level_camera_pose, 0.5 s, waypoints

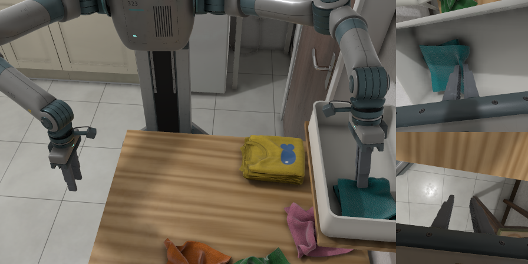R -394 1032 742, -1 99 -14, -9 -14 -99, 38. L 402 833 597, 10 92 -37, 9 36 93, 7. Base. Camera 1184, -1 74 68, 100 1 0
R401758436499599486491486401038 L601708399510592463509536593007 B500500500

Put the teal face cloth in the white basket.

L601711402510594468509531595006 B500501500
